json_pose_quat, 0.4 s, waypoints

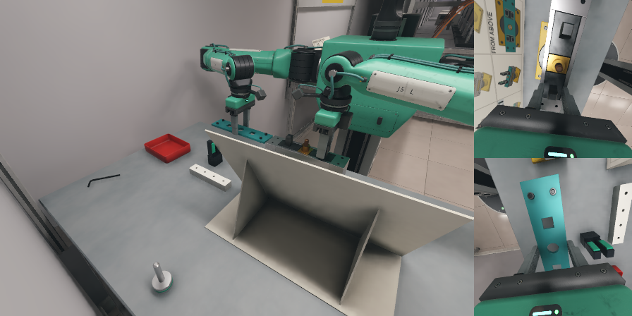R 391 -329 111, 0 -2 -100, 100 0 0, 58. L 435 -15 148, 0 -1 -100, -100 0 0, 36. Base. Camera 992 120 474, -66 -51 -55, -60 80 -2
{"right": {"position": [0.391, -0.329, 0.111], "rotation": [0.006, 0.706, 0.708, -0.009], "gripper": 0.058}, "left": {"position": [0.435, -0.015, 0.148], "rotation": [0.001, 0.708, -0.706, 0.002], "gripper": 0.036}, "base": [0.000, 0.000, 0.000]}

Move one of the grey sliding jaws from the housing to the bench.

{"right": {"position": [0.390, -0.334, 0.036], "rotation": [0.007, 0.706, 0.708, -0.008], "gripper": 0.048}, "left": {"position": [0.435, -0.015, 0.147], "gripper": 0.000}}
